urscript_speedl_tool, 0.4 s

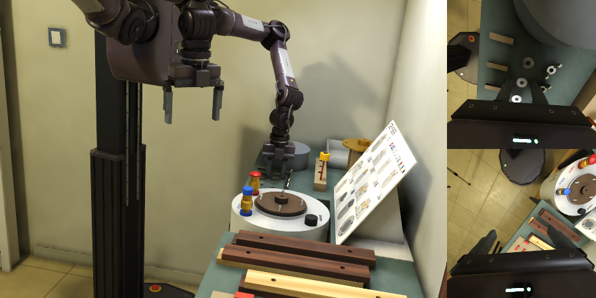R -54 272 1045, 0 100 -1, 88 1 48, 110. L 225 598 1541, 0 100 0, 100 0 -4, 38. Base. Camera 1430, 2 31 95, 100 -6 0

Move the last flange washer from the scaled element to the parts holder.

speedl(in_tool([0.000, 0.000, 0.000, 0.00, 0.00, 0.00]), a=5) # right
rq_move(0) # right
speedl(in_tool([-0.001, 0.001, -0.026, 0.00, 0.00, 0.00]), a=5) # left
rq_move(166) # left
set_base([0.000, 0.000, 0.000])
